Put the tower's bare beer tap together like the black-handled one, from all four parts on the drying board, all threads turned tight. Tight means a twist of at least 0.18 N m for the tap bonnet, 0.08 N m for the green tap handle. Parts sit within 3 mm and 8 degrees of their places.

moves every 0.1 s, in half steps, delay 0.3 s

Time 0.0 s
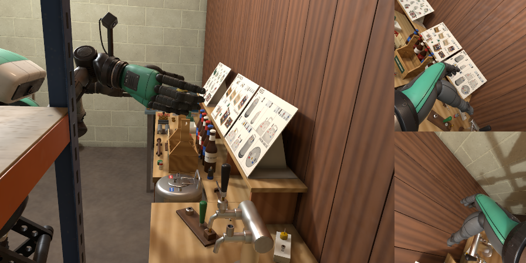C519 R496531417590517540539509408096t515488623i521606624m504606625r487607622l472604602e418574361 L448556535589507454454499411096t515512623i521394624m504394625r487393622l472396602e368615587

hold
Rm500498500
Ri498500500m500481499r500489501l500498501
Ri496500500m500456485r500458494l502476507
Ri495500500m502445462r502437467l506446496
Rm502460457r503451448l507440468
Ri498500500m502484470l505463455
Rm501496488l501490466
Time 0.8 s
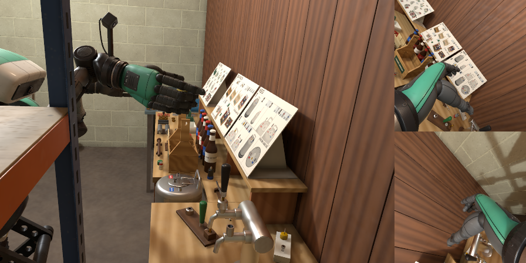C519 R496531417590517540539509408085t515488623i518605624m504571617r487576620l473588608e418574361 L448556535589507454454499411096t515512623i521394624m504394625r487393622l472396602e368615587

Rm500499494l500500486
Rm500500495r500500495l500501494
B501504504
B503514515
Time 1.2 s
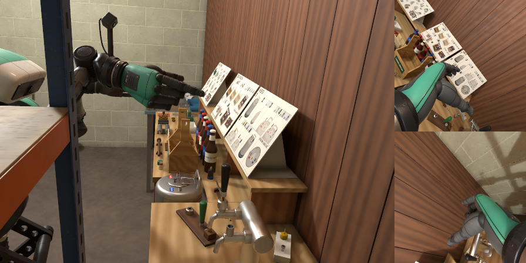C519 R496531417590517540539509408071t515488623i515605624m506543579r490540571l478538564e418574361 L448556535589507454454499411096t515512623i521394624m504394625r487393622l472396602e368615587

B505528529
L498502515 B507541543
B509551554
B510558562
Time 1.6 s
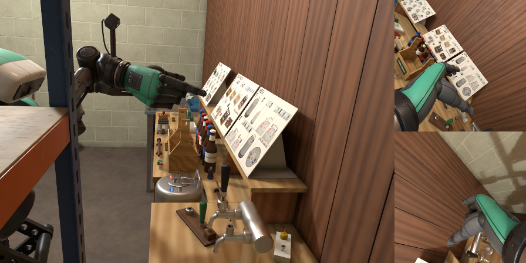C519 R497532423589516543541510410072t515488623i515606624m506544574r490540566l479539560e420574365 L446555540590508457457499410096t515512623i521394624m504394625r487393622l472396602e366615590

B510562565
B510561565
R494496497 B509557561
B508550553
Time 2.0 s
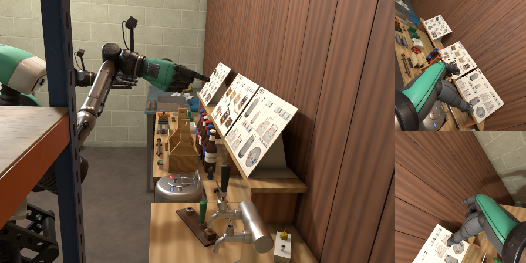C519 R498531473581517556556509417072t515488623i515606624m506544574r490540566l479539560e431574397 L429556580596507472472499404096t515512623i521394624m504394625r487393622l472396602e344615612

B507540542
B505526528
B503512513
hold
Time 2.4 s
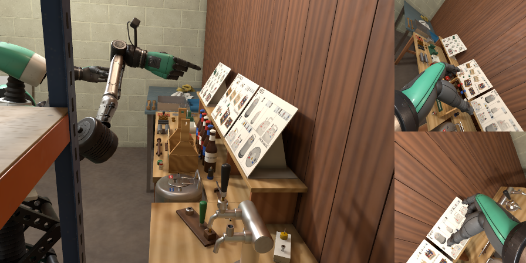C519 R491531521571517569568509428072t515488623i515606624m506544574r490540566l479539560e438574437 L404556615599507488488498401096t515512623i521394624m504394625r487393622l472396602e315615633

hold
hold
hold
hold
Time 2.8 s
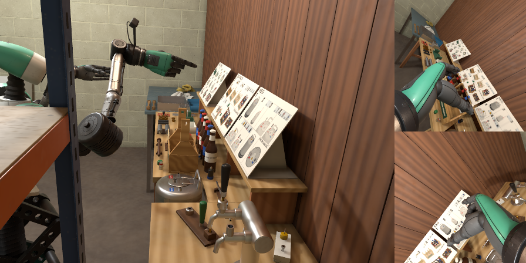C519 R488531531568517571571509430072t515488623i515606624m506544574r490540566l479539560e439574449 L398556622599507492492499400096t515512623i521394624m504394625r487393622l472396602e305615638

hold
hold
hold
R499500501
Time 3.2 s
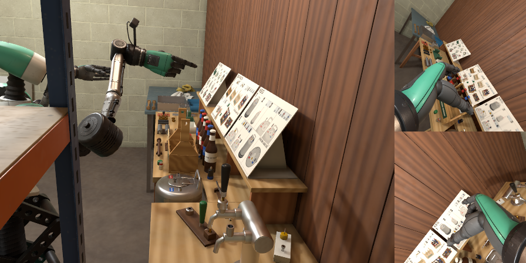C519 R488531531568517571571509430072t515488623i515606624m506544574r490540566l479539560e439574449 L399556622599507492492499400096t515512623i521394624m504394625r487393622l472396602e306615638

R497504508501496501500
R497512514503490506500
R498520518504486510500
R496526525506482513500
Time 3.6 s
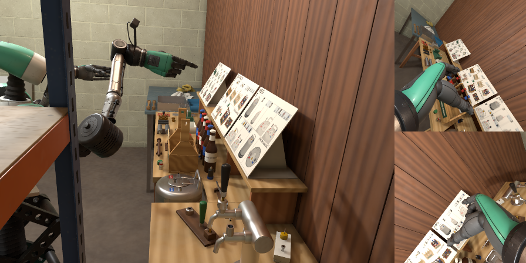C519 R489531530568517572571510430072t515488623i515606624m506544574r490540566l479539560e439574449 L399556621599507492492499400096t515512623i521394624m504394625r487393622l472396602e306615638

R493532531511478517500e492502485
R487538536513474520500
R478540541517470525500
R473544544523466531500e491514481
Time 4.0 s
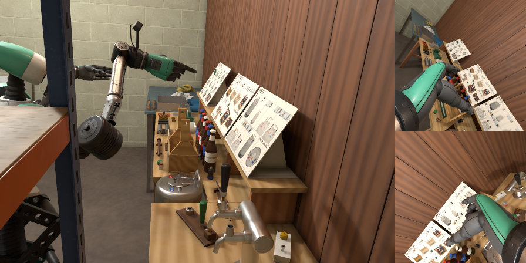C519 R488536536558518579577518439072t515488623i515606624m506544574r490540566l479539560e438576448 L399556621599507492492499400096t515512623i521394624m504394625r487393622l472396602e306615638

R467542544527464535500e487510477
R457538542531464542500e486510475
R450532540536464548500e487514477
R446524536543464553500e484518474
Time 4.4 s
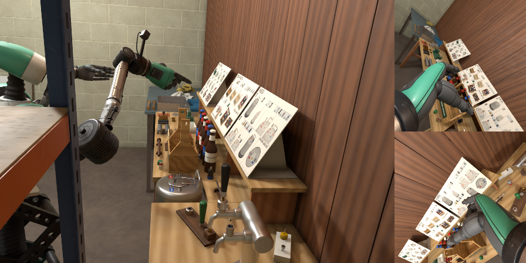C519 R482545545536515592583541461072t515488623i515606624m506544574r490540566l479539560e437577445 L399556621599507492492499400096t515512623i521394624m504394625r487393622l472396602e306614638

R445512529548466559500e483520472
R447496519554470565500e480518472
R456484508558474572500
R468468497562478576500
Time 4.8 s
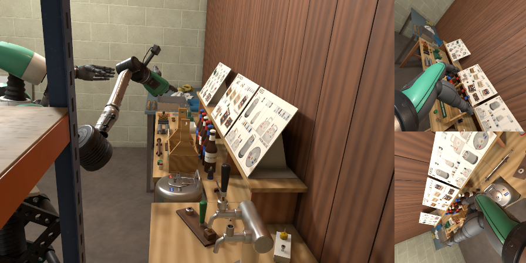C519 R471550554509495599568574498072t515488623i515606624m506544574r490540566l479539560e434580440 L399556621599507492492499400096t515512623i521394624m504394625r487393622l472396602e306615638

R487460485564484582500
R507454472567490588500
R530456459568496589500
R551462446568502592500
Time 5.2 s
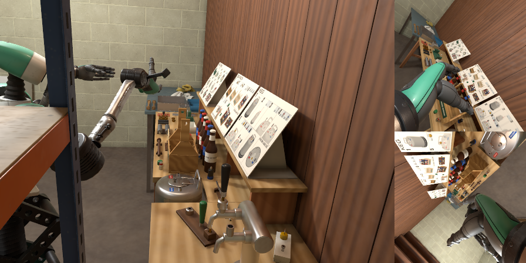C519 R462544555505456590520589542072t515488623i515606624m506544574r490540566l479539560e430584434 L399556621599507492492499400096t515512623i521394624m504394625r487393622l472396602e305614638

R571476435568506595500e474524475
R587494426566510596500e474528478 Le501500501
R599518418564516596500
R599538412561520596500
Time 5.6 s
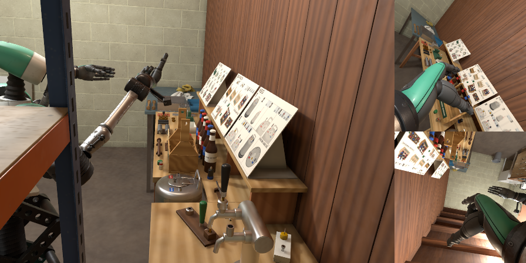C519 R471535544542433561469553579072t515488623i515606624m506544574r490540566l479539560e425588429 L399556621599507492492499400096t515512623i521394624m504394625r487393622l472396602e305614638

R596570412557522597500e468522480
R586588413554524594500e473522482
R574608418548526591500e473520482
R559624425543526588500e474520486
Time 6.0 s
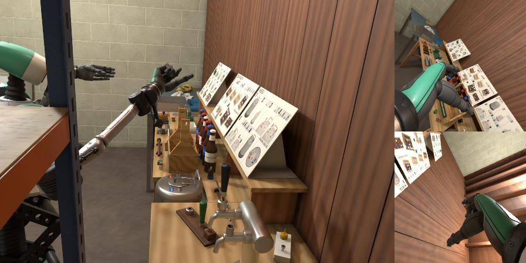C519 R493542526587460527465487593072t515488623i515606624m506544574r490540566l479539560e419593424 L399556621599507492492499400096t515512623i521394624m504394625r487393622l472396602e306614638

R538628432537526585500e476522489
R520626441533524581500
R502624449529522574500
R491618457524522568500e481512491
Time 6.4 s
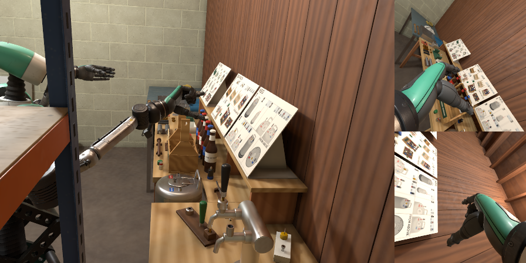C519 R508567508598517506504444583072t515488623i515606624m506544574r490540566l479539560e414597421 L399556621599507492492499400096t515512623i521394624m504394625r487393622l472396602e306615638

R483604467521520562500e486512494
R477590475517516555500e489510497
R475574479512512546500e489508497
R472558485510510537500e490508498
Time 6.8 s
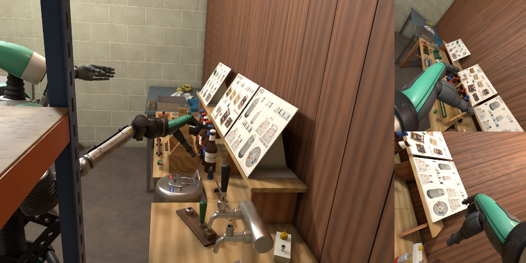C519 R507594498577564501547442566072t515488623i515606624m506544574r490540566l479539560e408600418 L399556621599507492492499400096t515512623i521394624m504394625r487393622l472396602e305614638

R475548488509508530500
R482532492506506522500
R492520497502502514500
hold
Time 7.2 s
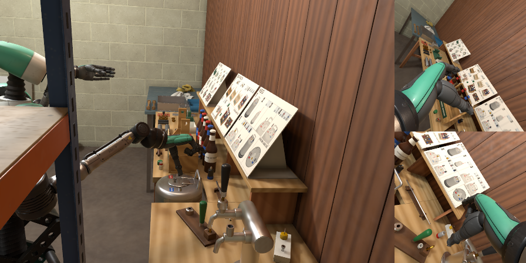C519 R501610495554584503569454556072t515488623i515606624m506544574r490540566l479539560e406602417 L399556621599507492492499400096t515512623i521394624m504394625r487393622l472396602e305614638

R500500500
hold
hold
hold
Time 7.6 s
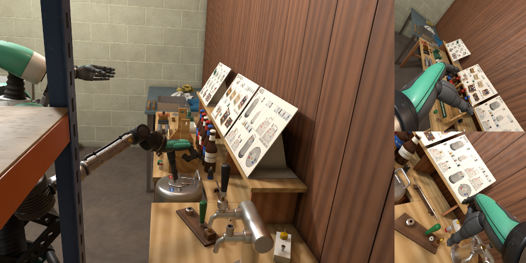C519 R499614494547588504573459554072t515488623i515606624m506544574r490540566l479539560e405602417 L399556621599507492492499400096t515512623i521394624m504394625r487393622l472396602e305614638

hold
hold
R500500503
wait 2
R500498500
hold
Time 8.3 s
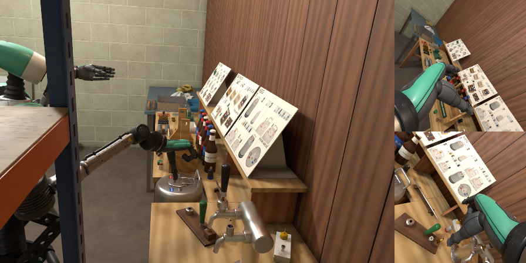C519 R499614494547588504573459554072t515488623i515606624m506544574r490540566l479539560e405602417 L399556621599507492492499400096t515512623i521394624m504394625r487393622l472396602e305614638

R504506499500500506500t500505501i500496501
R514522501499502517500t500510502i500490502
R530544503499502528500t500512501i500489501
R548568502497500538500t500513500i500487500
R557580503495500542500t500510500i500489500
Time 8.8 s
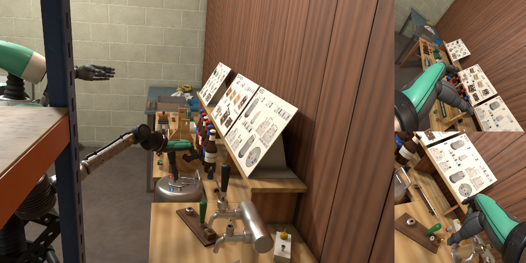C519 R500615494544590504574461554067t515491624i515603625m506544574r490540566l479539560e406602417 L399556621599507492492499400096t515512623i521394624m504394625r487393622l472396602e305614638

R554580502495500542500t500511500i500488500
R541568500497500535500t500512500i500488500
R524550500499500525500t500511500i500489500
R513530499498502515500t500508500i500495500
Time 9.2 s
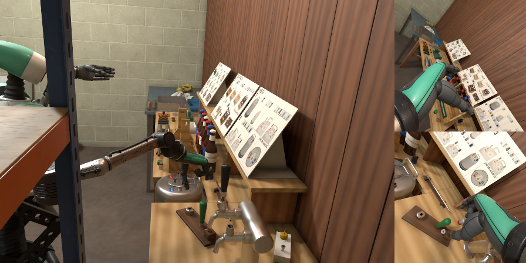C519 R508630495517598502582485555044t515506625i515586625m506544574r490540566l479539560e417595423 L399556621599507492492499400096t515512623i521394624m504394625r487393622l472396602e305614638

R504514499t500502500i500497500
Rt500502500
Rt500505499i500492499r500500499l500500499
Rt500501500i499500500r500501500
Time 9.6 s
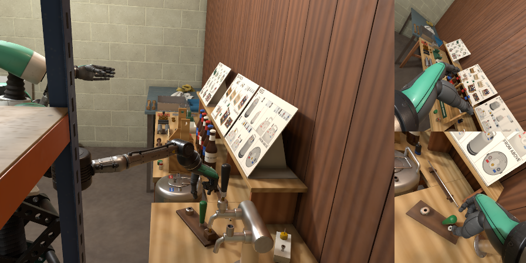C519 R513640495500600500584500555026t515518625i515575625m506544574r490540566l479539560e426591430 L399556621599507492492499400096t515512623i521394624m504394625r487393622l472396602e305614638

R501504501
R503520503
R504534502i500501500l501500501
R503542500
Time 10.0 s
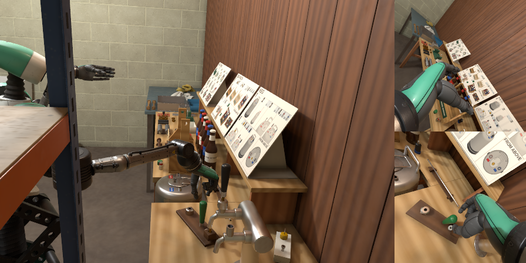C519 R513640495500600500584500554022t515521624i515572625m506544574r490540566l478539559e426591430 L399556621599507492492499400096t515512623i521394624m504394625r487393622l472396602e305614638

R500542500r500499500
R499534499
R499522499
R500510500
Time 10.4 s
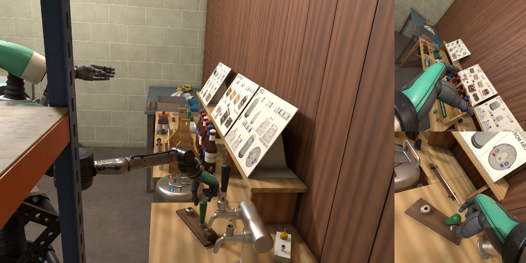C519 R513647495500600500584500554024t515519625i515574625m506544574r490541566l479539560e427591431 L399556621599507492492499400096t515512623i521394624m504394625r487393622l472396602e305614638

hold
hold
Rt500506500i500495500
Rt500512500i500489500
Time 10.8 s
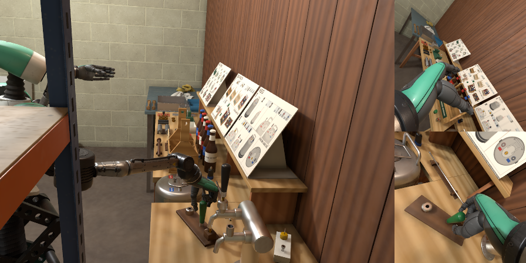C519 R513651495500600500584500554024t515519625i515574625m506544574r490540566l479539560e427591431 L399556621599507492492499400096t515512623i521394624m504394625r487393622l472396602e305614638

Rt500513500i500488500
Rt500503499i500497499
Rt500507498i501493498m500500499r500501498l500500498
Rt501512496i502488496m500500497r500500497l500500497
Rt501514496i502487496r500500497
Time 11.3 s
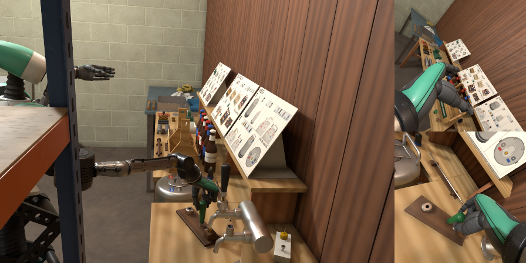C519 R513651495500600500584500554012t515528625i515567626m506544574r490540566l479539560e427591431 L399556621599507492492499400096t515512623i521394624m504394625r487393622l472396602e305614638

Rt502514496i502486496m500500497r500500497l501500497
Rm500500497r500500497
Rm500500497r500500497l501501498
Rt501514496m500500497r500500497l500500498
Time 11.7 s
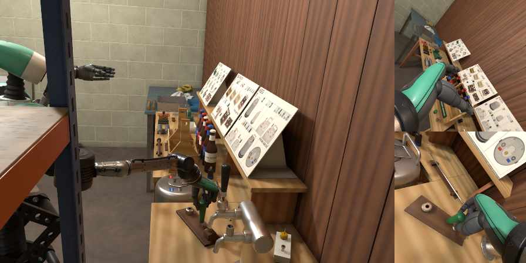C519 R513651495500600500584500554010t515529624i515566625m506544571r490540563l479539557e427591431 L399556621599507492492499400096t515512623i521394624m504394625r487393622l472396602e305614638

R500494500500498500500
R503488503m500500497r500501497l500500498
R511482509500498500500
R523482517500496500500m500500497r499501498l500501498
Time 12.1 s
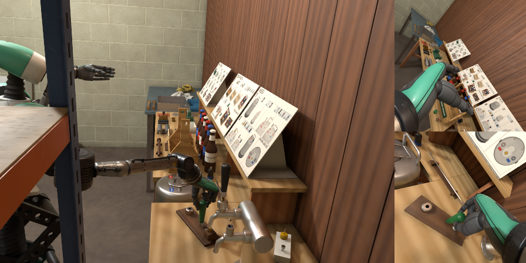C519 R513651495500600500584500554010t515529624i515566625m506544567r491540560l479540554e427591431 L399556621599507492492499400096t515512623i521394624m504394625r487393622l472396602e305614638

R537486526500494500500
R548494535500492500500
R551500538500490500500m500501499r500502499l500501499
R545508535500492500500
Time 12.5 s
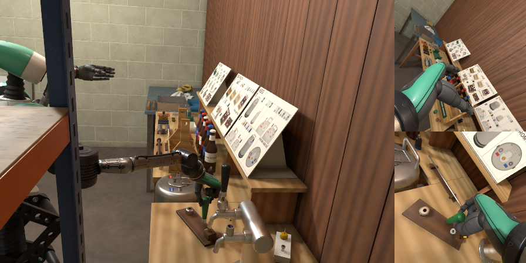C519 R517648497500600500582500557010t515529624i515566625m506544564r490541557l479540552e429590433 L399556621599507492492499400096t515512623i521394624m504394625r487393622l472396602e305614638

R533516524499494499500
R521524514500496497500
R510522505
R504516502
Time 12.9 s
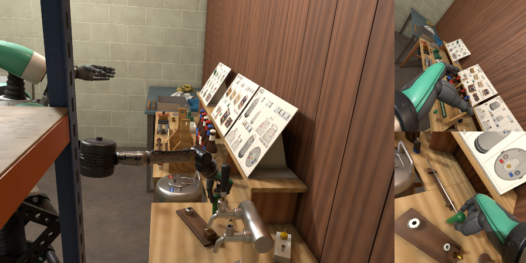C519 R527649504499600500579501561011t515529624i515566625m506545563r490543556l478541551e438588444 L399556621599507492492499400096t515512623i521394624m504394625r487393622l472396602e305614638

R500510500500500500500
R500506500
R500504500
hold
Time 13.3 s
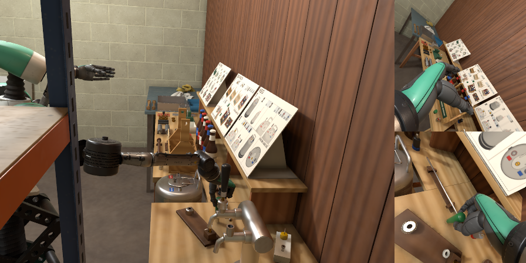C519 R529653506500600500578500562011t515529624i515566625m506545563r490543556l478541551e440589448 L399556621599507492492499400096t515512623i521394624m504394625r487393622l472396602e305614638

hold
hold
hold
hold
R497502500
